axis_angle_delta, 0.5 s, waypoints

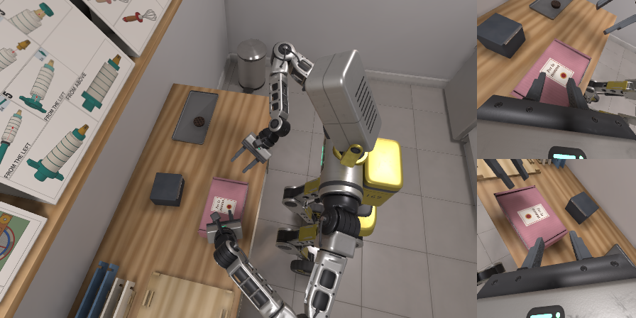R 391 19 989, 60 52 -61, 80 -39 45, 50. L 410 215 960, 30 -71 -63, -93 -37 -3, 42. Base. Camera 249 498 1917, 14 -47 -87, -97 -22 -4

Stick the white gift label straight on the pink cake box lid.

right position: 0.0 0.0 0.0
left position: -0.5 7.3 4.0; rotation: -0.03 1.00 0.00 0.5; gripper: 5.0
base: 0.0 0.0 0.0
